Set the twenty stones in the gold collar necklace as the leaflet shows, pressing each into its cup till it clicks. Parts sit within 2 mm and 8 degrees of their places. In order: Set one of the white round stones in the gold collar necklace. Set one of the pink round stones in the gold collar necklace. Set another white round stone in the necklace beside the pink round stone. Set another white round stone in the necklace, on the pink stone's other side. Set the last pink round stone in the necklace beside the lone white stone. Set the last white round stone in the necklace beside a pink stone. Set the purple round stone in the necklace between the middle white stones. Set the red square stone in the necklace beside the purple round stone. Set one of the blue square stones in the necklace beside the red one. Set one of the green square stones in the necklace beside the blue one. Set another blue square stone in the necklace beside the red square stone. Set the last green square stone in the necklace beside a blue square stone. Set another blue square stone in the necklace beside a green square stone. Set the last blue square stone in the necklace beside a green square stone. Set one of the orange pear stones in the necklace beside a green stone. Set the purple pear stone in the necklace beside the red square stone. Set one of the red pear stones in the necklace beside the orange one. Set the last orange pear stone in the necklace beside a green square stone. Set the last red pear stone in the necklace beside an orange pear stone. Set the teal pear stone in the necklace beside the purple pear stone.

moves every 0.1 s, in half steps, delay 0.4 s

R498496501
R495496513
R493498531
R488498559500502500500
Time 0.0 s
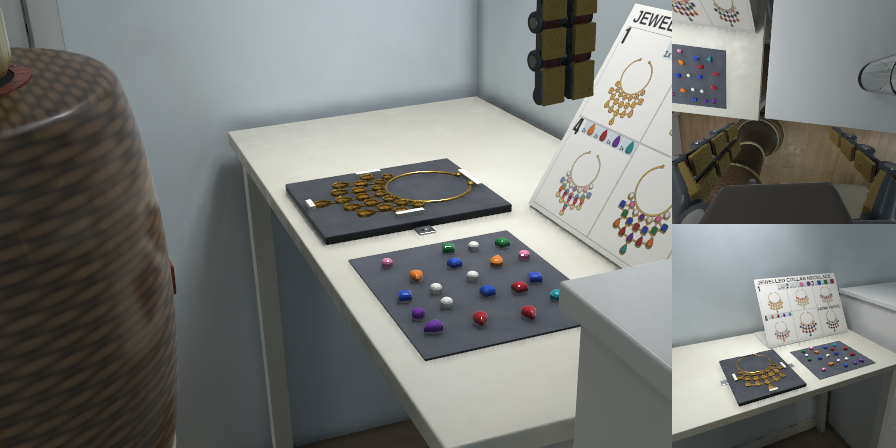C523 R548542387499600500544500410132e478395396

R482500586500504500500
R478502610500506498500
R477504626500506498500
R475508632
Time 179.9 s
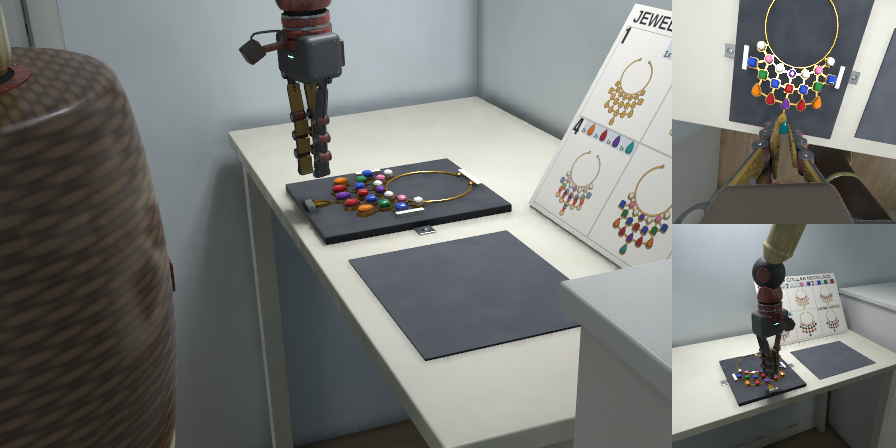C523 R490597538500600500551499414012e465438487

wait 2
R500514498
R500530498
R499536498
R499530498
R499522498
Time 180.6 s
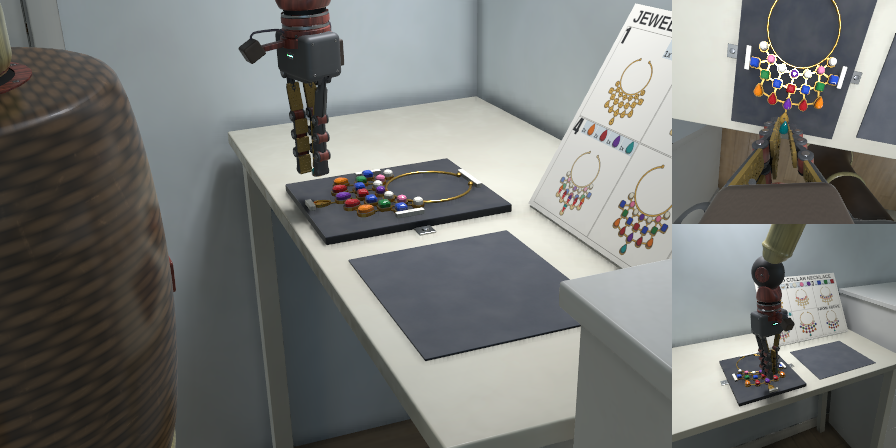C523 R490597538500600500551500414012e465439487

R499518496
R500510498
R499506498
R499502498
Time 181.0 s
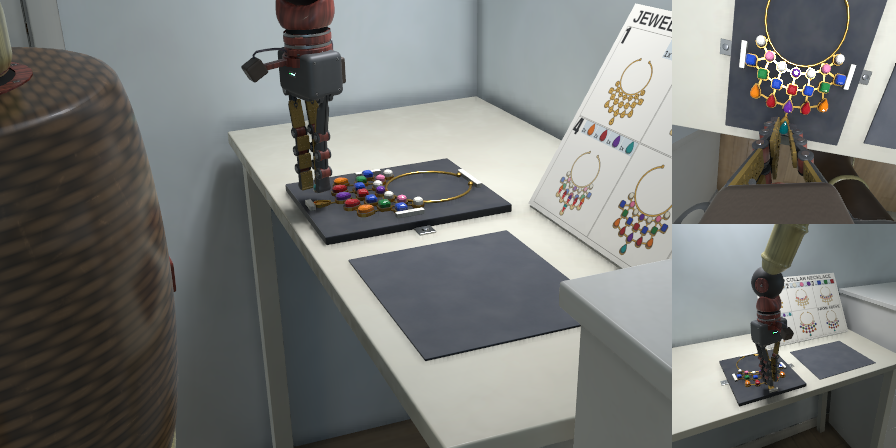C523 R490605538500600500551500414012e466444490

R499502498
hold
hold
hold
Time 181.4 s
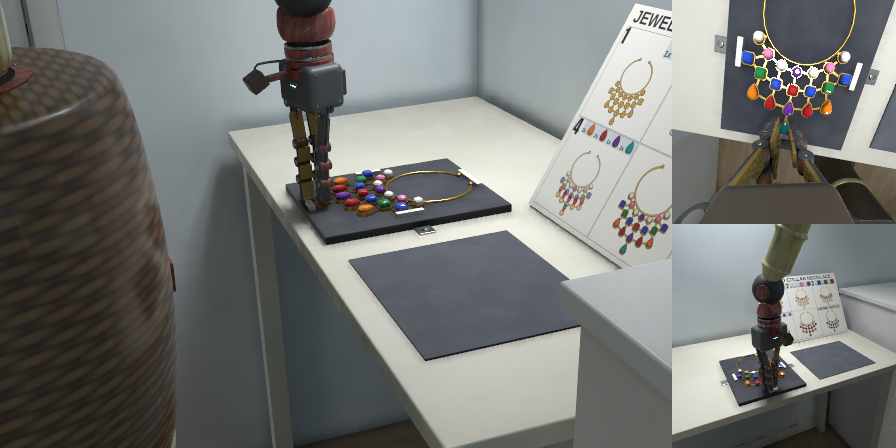C523 R490607538500600500551500414012e466446490

R499498498500500500510
R499498498500500500504
hold
hold
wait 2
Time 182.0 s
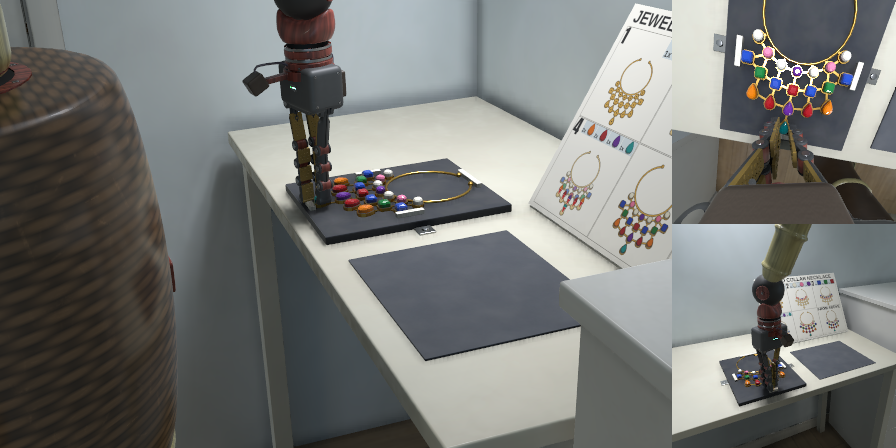C523 R490608538500600500551500414012e466447490

R499496498
R499486498
R498474500502500500500
R496474507507500504500
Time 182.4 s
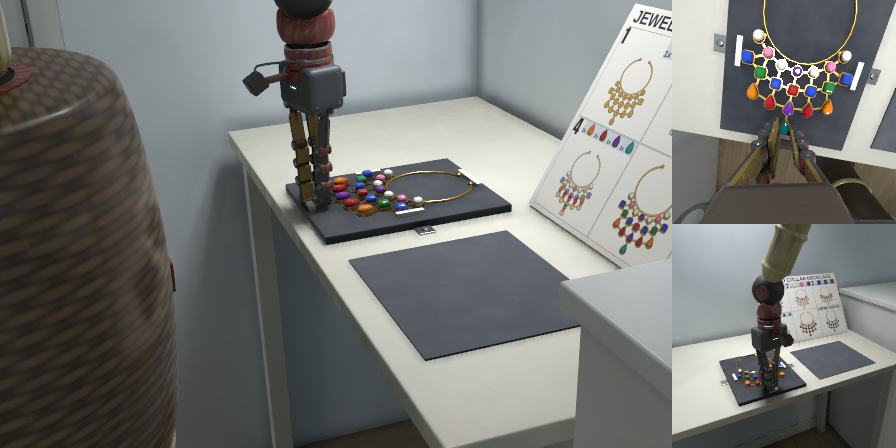C523 R490608538500600500551500414016e466447490

R495484513511500507500
R495496511511500507500
R498504508509500504500
R498510501
